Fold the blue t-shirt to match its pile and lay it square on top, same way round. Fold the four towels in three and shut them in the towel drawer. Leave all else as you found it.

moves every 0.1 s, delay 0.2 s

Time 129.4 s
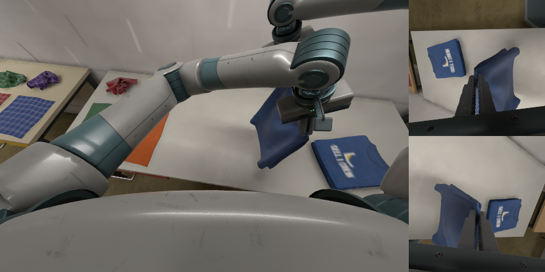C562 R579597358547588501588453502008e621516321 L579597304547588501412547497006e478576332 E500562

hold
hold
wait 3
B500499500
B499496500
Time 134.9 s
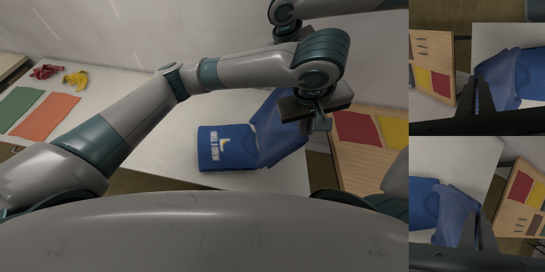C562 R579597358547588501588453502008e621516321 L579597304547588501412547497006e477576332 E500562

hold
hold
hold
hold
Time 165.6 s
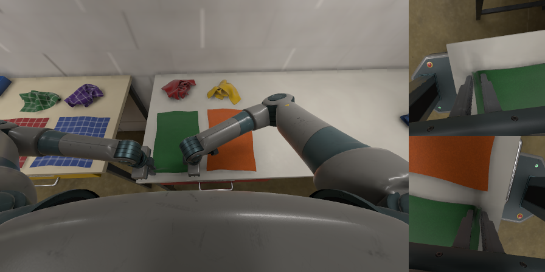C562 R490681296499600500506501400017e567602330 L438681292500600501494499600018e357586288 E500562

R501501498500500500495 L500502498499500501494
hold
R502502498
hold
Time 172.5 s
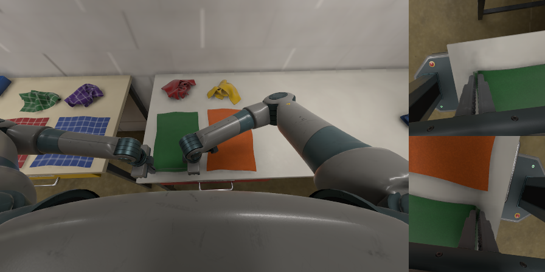C562 R490679297500600497506497400007e568601331 L437679293501600497493503600006e357585289 E500562

R500476517489500500500 L500475517490500500500
R500475520489499499500 L500475521489500500500
R499476524489500499500 L500476524489500500500
R499479527489500500500 L500480527489500500500
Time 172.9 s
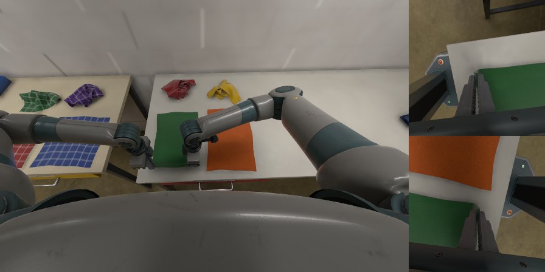C562 R490672301501599486506486401006e571596333 L437673297501599486493514599006e358579293 E500562

R499483529490500500500 L499484529490500499500
R500488531490500500500 L499488530490499499500
R499491531491500500500 L499491531490500500500
R499496532491500499500 L500495532491500500500e517496521
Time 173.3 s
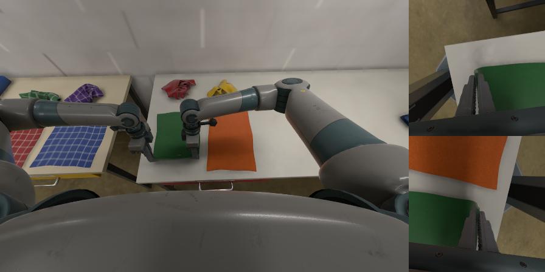C562 R490665310502596473506473404006e573590336 L437666306502597474494526596006e360573298 E500562

R499500532491500500500 L500499533491500500500e519498522
R500505532491500499500 L500504532491500500500e520502521
R500509531491500500500 L500508531491500500500e522508520
R499512530491500500500 L499511530491500500500e524510520
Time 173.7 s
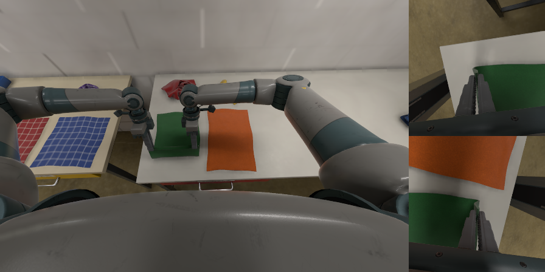C562 R489664321502593463506462408006e571588336 L436664317503593463494537593006e364571304 E500562

R499514529492500500500 L499514528491500500500e526511520
R500515526492500499500 L499516525492500500500
R500516522493500499500 L500517522493500500500
R500517518494500500500 L500517518494500500500
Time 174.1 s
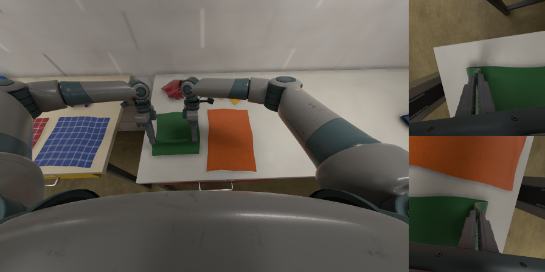C562 R488667331503588452506452412006e565590336 L435667327503588453494548588006e372574311 E500562

R500516514496500500500 L500515515496500500500
R500514510497500500500 L500513511497500500500
R501511507498500500500 L500511507498500500500
R501508504 L500508505
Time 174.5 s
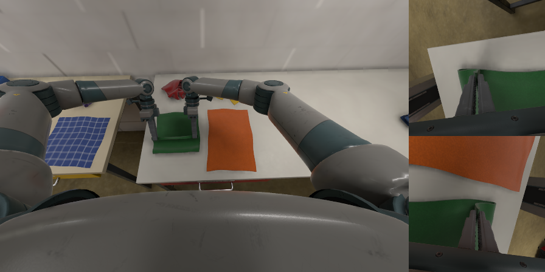C562 R488673338503583445506445417006e556593334 L435674334504584445494555583006e379579315 E500562

R501505502499500500500 L501505502499500500500
L501502501
hold
hold
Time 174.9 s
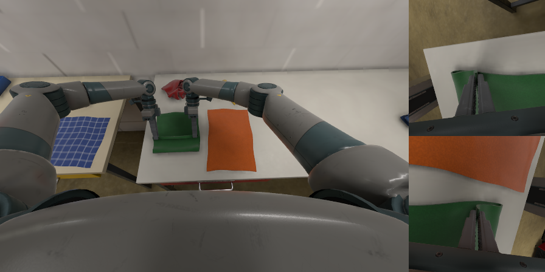C562 R488677340503582443506443418006e552594333 L435677336504582443494557582006e383581317 E500562

hold
R501499499500500500518 L501499499500500501518
hold
L501499499
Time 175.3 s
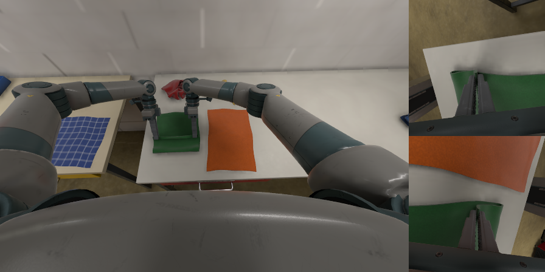C562 R487677341504582442506442419006e552595333 L435677337504582443494557582006e383582317 E500562

L501499499500500500500
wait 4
R501499500
R501498502 L500498502
R501496505 L500496505
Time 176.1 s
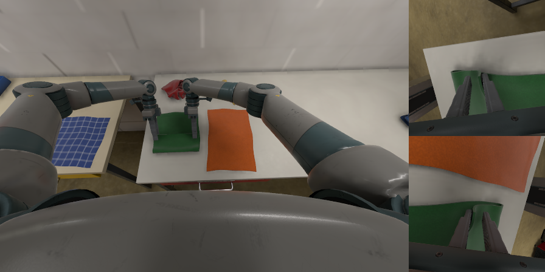C562 R487677341504582442505442419024e552595333 L435677337504582443494557582024e383582317 E500562

R501493508 L500494508
R500491510 L501491510
R500488511 L501488511
R500485510 L501485511
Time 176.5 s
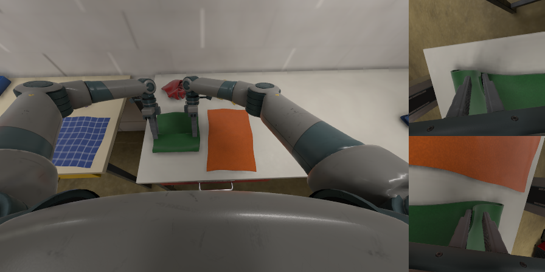C562 R487676343504582442505442419024e550594333 L434676339504582443494557582024e384581318 E500562

R501481508 L500481509
R501479508501500500500 L500479508501500500500
R501482511505500500500e501485507 L500482511504500500500e499487504
R500488515509500500503e504485507 L500487515508500501503
